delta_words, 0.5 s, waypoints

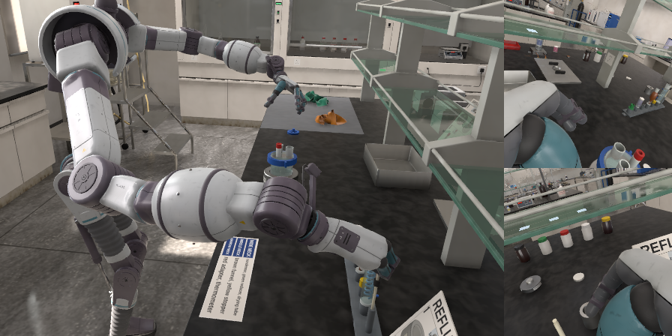R 255 482 685, 44 72 53, 77 0 -64, 21, tips 22 29 153, 22 86 155, 9 54 93. L 144 427 1710, -32 65 -69, -90 1 43, 119, tips 21 14 152, 30 -130 154, 6 -130 154. Base. Camera 1512, 1 39 92, 100 -3 0

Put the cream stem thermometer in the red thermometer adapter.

R right 29 down 41 away 31 tipnear 1 close 12t500508500i501489500m499500500 L right 0t500500500i500500500m500500500
